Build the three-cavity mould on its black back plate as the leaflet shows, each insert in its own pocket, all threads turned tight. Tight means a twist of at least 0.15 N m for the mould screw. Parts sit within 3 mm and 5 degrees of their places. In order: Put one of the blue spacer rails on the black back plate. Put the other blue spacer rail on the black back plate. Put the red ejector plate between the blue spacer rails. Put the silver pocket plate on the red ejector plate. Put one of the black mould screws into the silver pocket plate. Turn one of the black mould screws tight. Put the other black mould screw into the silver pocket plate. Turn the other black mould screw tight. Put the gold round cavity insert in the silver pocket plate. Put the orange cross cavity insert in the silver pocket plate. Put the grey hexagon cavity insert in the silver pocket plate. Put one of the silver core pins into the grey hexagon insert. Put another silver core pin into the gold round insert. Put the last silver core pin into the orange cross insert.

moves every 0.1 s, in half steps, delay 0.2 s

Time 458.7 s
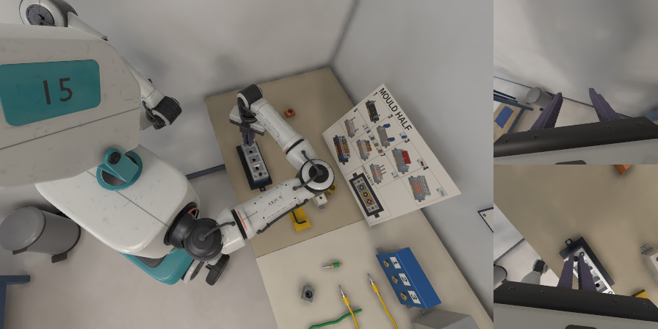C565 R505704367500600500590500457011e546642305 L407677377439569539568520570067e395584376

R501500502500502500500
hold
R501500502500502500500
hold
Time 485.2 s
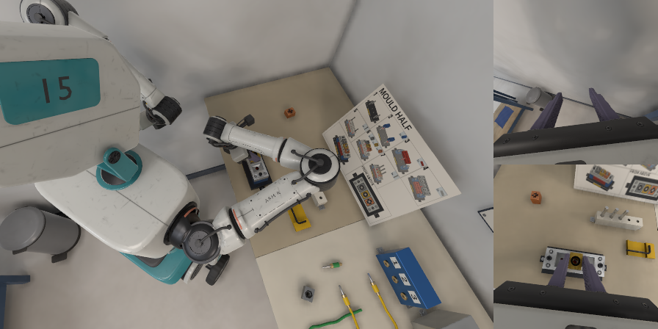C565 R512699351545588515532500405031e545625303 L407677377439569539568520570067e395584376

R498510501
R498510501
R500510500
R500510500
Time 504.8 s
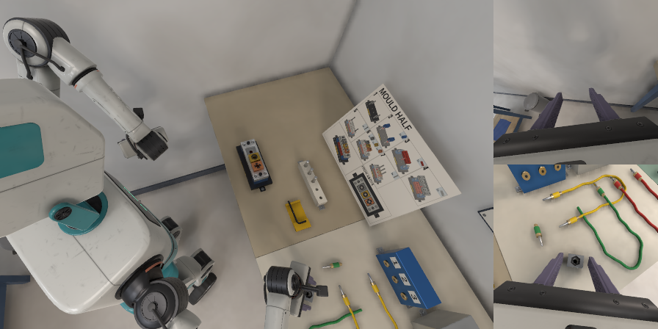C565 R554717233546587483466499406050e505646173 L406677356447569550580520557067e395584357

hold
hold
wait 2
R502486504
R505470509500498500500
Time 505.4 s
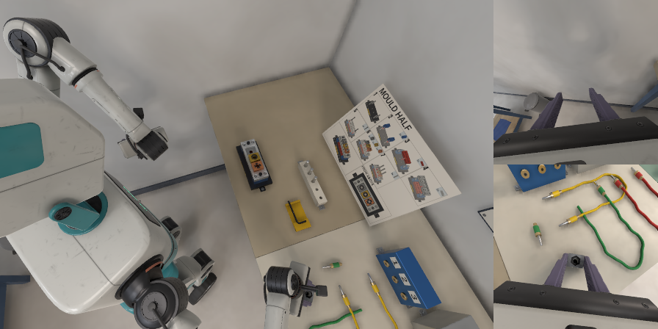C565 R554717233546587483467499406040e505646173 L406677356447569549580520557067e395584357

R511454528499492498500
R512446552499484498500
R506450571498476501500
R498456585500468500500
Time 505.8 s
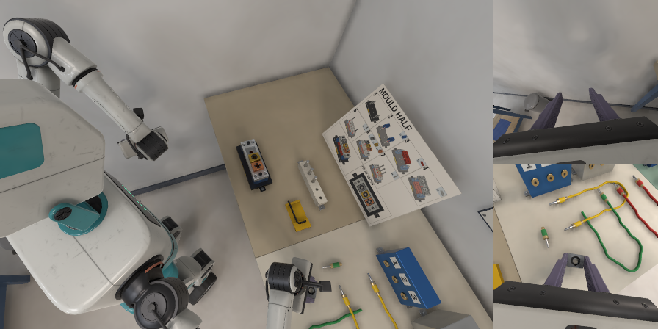C565 R556708240547587486473499404040e508646176 L406677356447569550580520557067e395584357

R490464587502464499500
R486470584500462500500
R484476581500464500500
R482480580502464499500
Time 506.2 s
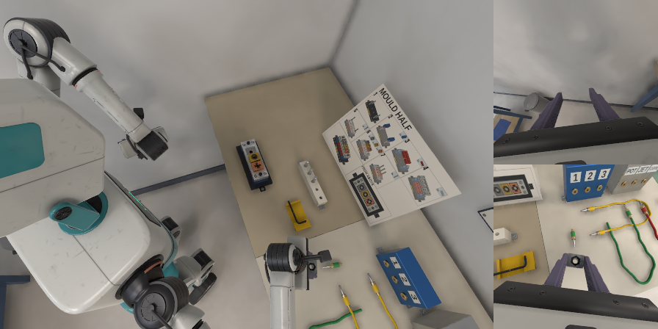C565 R554700260549587499502498400040e517644185 L406677356447569550580520557067e395584357

R479484579502464499500
R478484578500464500500
R478486578500462500500e521486539
R477488576500462500500e520482537
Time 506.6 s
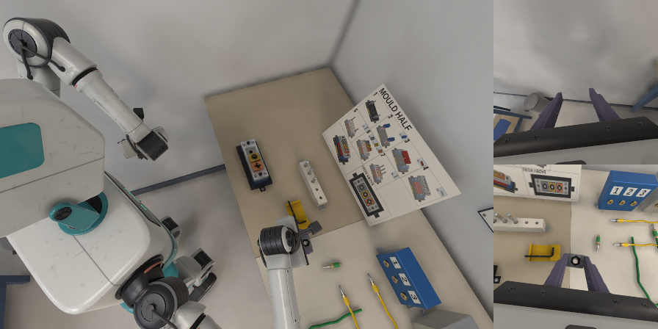C565 R550696278547587513530498404040e523642193 L406677356447569550580520557067e395584357

R476488574502464499500
R476490574503464501500
R474492575501464502500
R473492573500464500500
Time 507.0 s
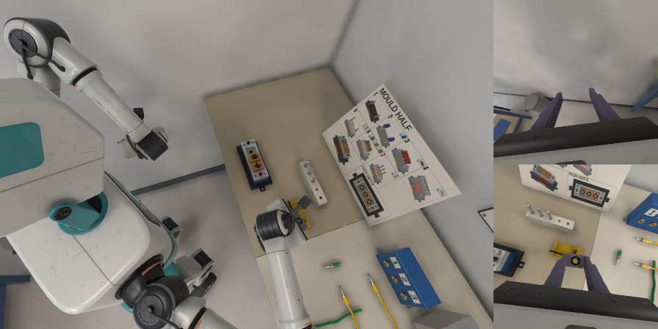C565 R545694293542587525552499415040e528639202 L406677356447569550580520557067e395584357

R471492572500464500500
R472492571502464499500
R472494571502462499500
R471496570501462502500
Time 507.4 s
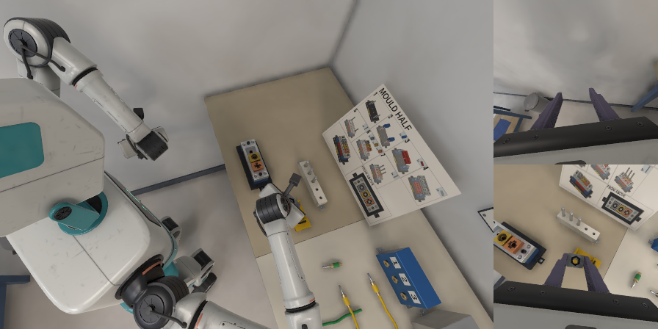C565 R539693311533587536576498435040e532637212 L406677356447569550580520557067e395584357

R470496571501464502500e509488547
R470496571502464499500e508488545
R469496569502464499500e507492546
R468498567502464499500
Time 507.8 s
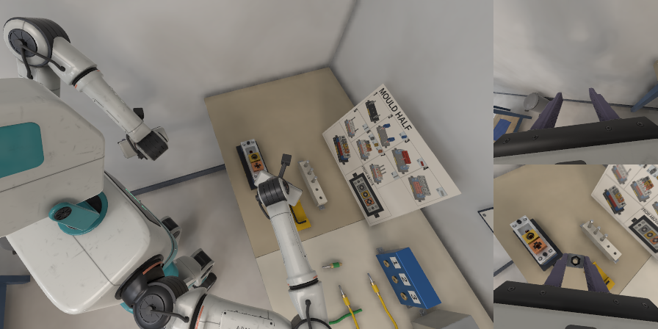C565 R532692327521587544591499459040e534635222 L406677356447569550580520557067e395583357

R468498567502464499500
R465498566501464502500
R464500564501464502500
R464502564502464499500
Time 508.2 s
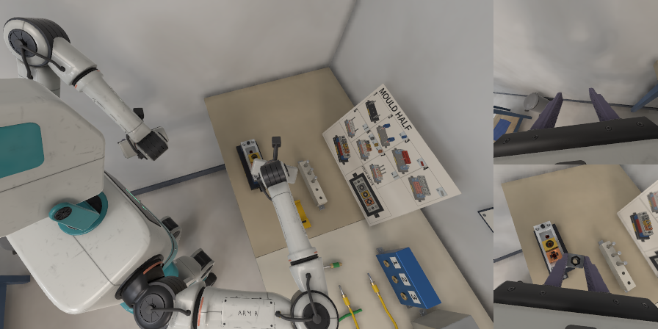C565 R526693340509588547598499482040e535635234 L406677356447569550580520557067e395584357

R463504563502464499500
R460504560502464499500
R455506556500464500500
R452510550500466500500
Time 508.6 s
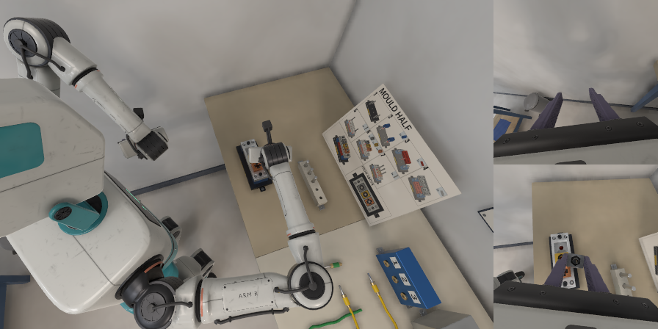C565 R518694354495587548599499511040e534637247 L406677356447569550580520557067e395584357

R455516531502474499500e491506539
R460518510502482499500
R477516499
R492514498
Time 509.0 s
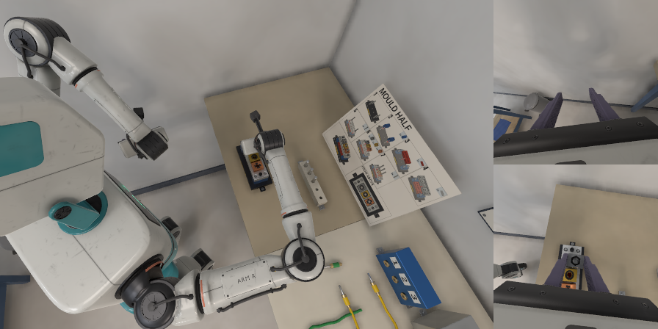C565 R508697361486587547595499531040e532638256 L406677356447569549580520557067e395583357

R500508500
hold
hold
hold
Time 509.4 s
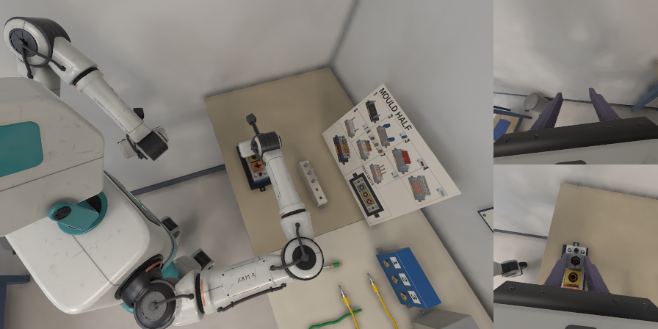C565 R507699361485587546595499531040e532639256 L406677356447569549580520557067e395583357

R499500498501498502500
R501502497
R504506498503500501500
R502508499
R499510498
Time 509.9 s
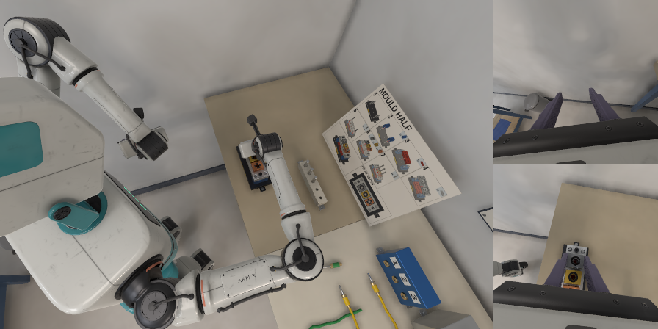C565 R507700361484587547595499532040e533640255 L406677356447569549580520557067e395583357

R499510498
R500510500
R500510500
R500510500
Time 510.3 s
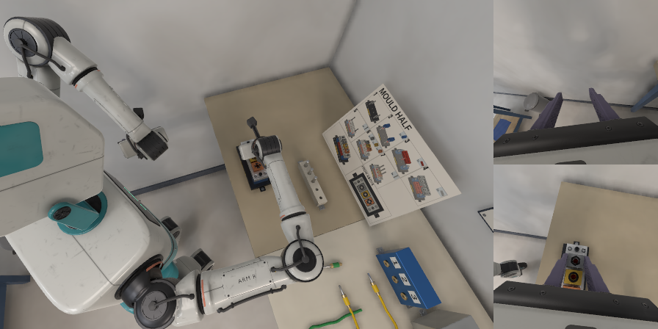C565 R507703361484587547595499532040e533641255 L406677356447569549580520557067e395583357

R500508500
R500510500
hold
R500500500
hold
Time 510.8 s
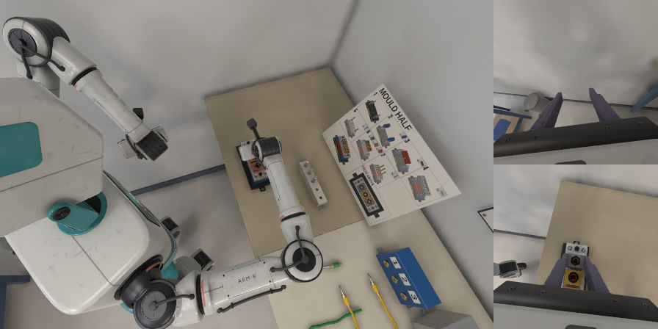C565 R507703361485587548595499532040e533642255 L406677356447569550580520557067e395583357

hold
hold
hold
hold
R500500500500500500510
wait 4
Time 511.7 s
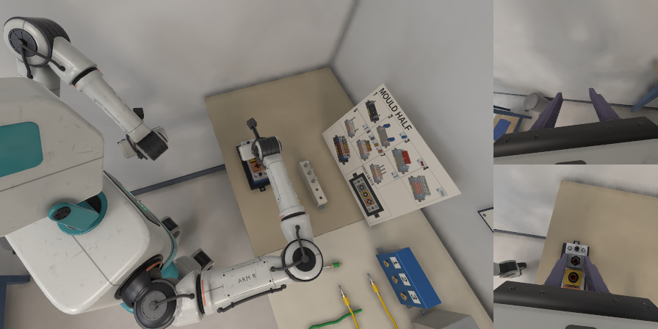C565 R507703361485587547595499532040e533642255 L406677356447569549580520557067e395583357

hold
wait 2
R500480500
R504460498
R524454494500506500500
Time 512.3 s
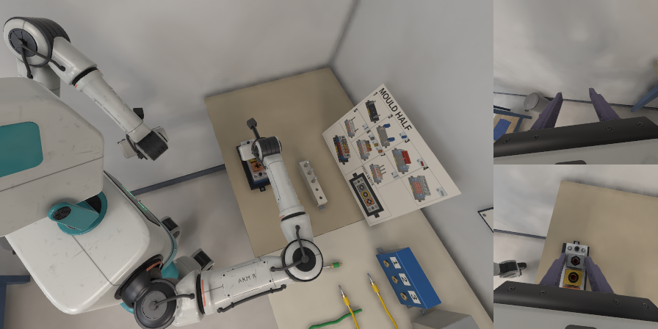C565 R507702361485587547595499532050e533641255 L406677356447569549580520557067e395583357

R551462489500514500500
R576472485501520502500
R592484481503524501478
R598490480503526501500
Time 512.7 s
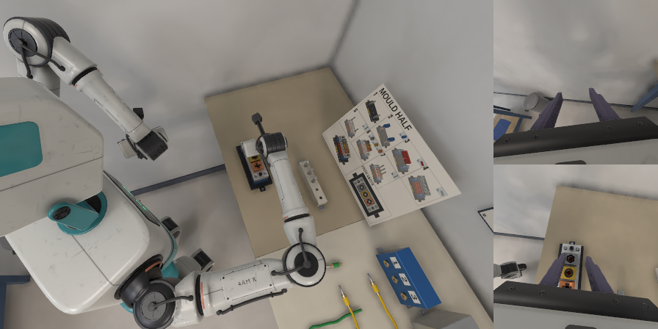C565 R517693359489586549597500523050e534638251 L406677356447569549580520557067e395583357

R598492480503528501500
R597496478503528501500
R600498479502528499500
R600502479502528499500e501494481
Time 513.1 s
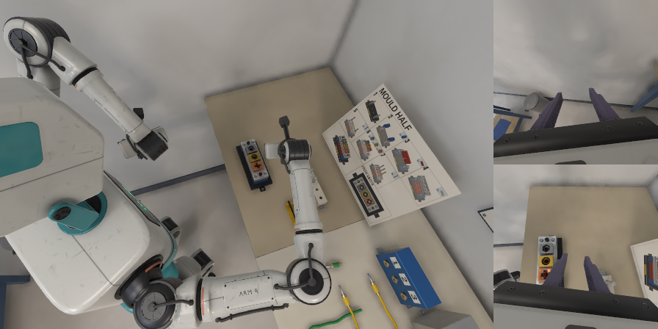C565 R536692354497585552600500505028e535639243 L406677356447569549580520557067e395583357

R595506479502526499500
R576510485502520499500
R553514490502514499500
R528514494502508499500
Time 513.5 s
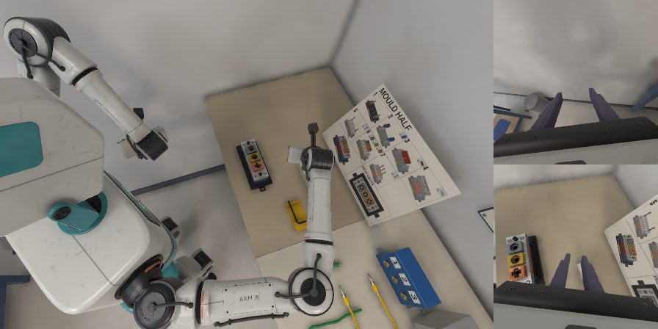C565 R559693349508585553599501484028e535639241 L406677356447569550580520557067e395583357

R508514498
hold
R498504501
hold
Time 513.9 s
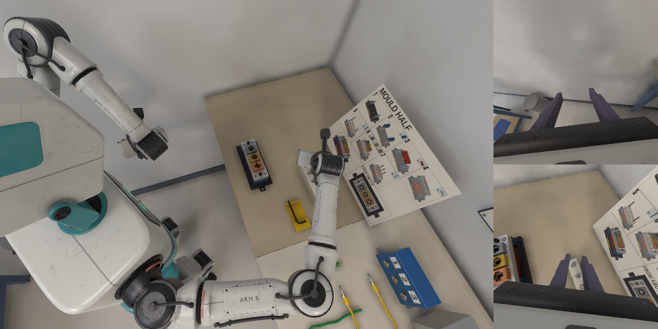C565 R562695348510584553598501481028e535640240 L406677356447569550580520557067e395583357

hold
hold
R500508500
R499514498500502500500
R499518498
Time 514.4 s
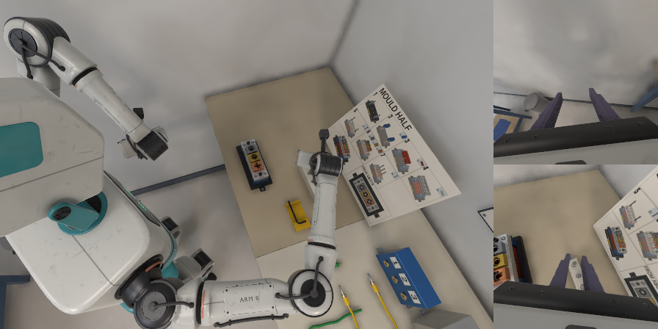C565 R562696348510584553598500481028e535640240 L406677356447569549580520557067e395583357

R499520498
R499528498
R500530500499500498472
R500522500
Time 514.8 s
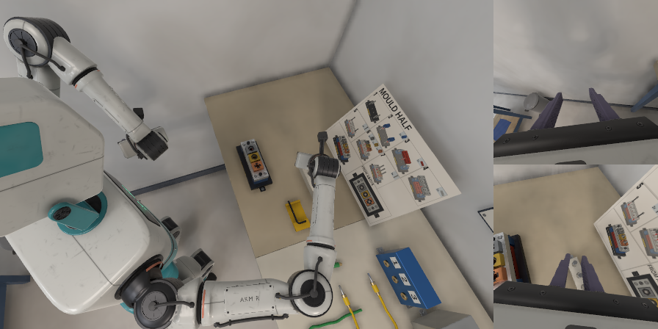C565 R562701348511584553598500480028e535642240 L406677356447569549580520557067e395583357

R500512500
hold
hold
hold
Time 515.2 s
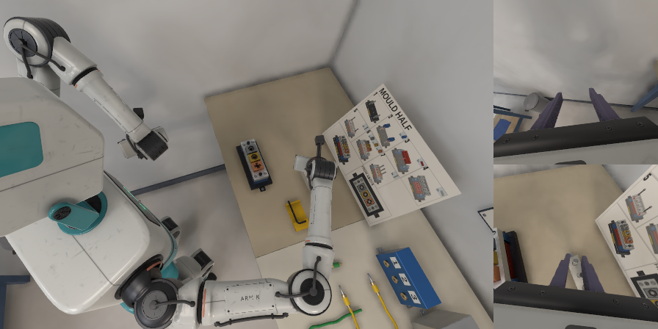C565 R562704348511584553598499480022e535643240 L406677356447569549580520557067e395583357

hold
hold
R500486500
R500472500
R500458500
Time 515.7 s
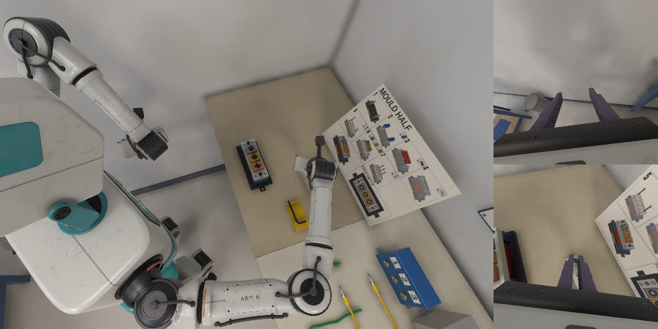C565 R562704348511584552598499480011e535643240 L406677356447569549580520557067e395583357

R496448500
R480438504
R457436509
R432444518
